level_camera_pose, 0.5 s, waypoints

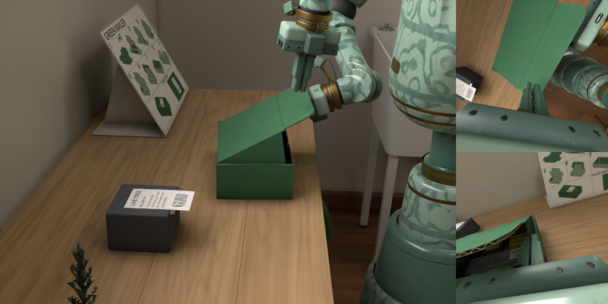R 112 490 1413, -94 34 1, 4 7 100, 2. L 144 366 1236, -15 99 5, 97 13 21, 4. Base. Camera 1391, 0 38 92, 100 0 0
R528623603406534501504507600002 L536592559485599505597513521004 B500500500

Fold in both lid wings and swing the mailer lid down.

R529622603406534501504507600026 L538601582494600501600506499000 B500499500
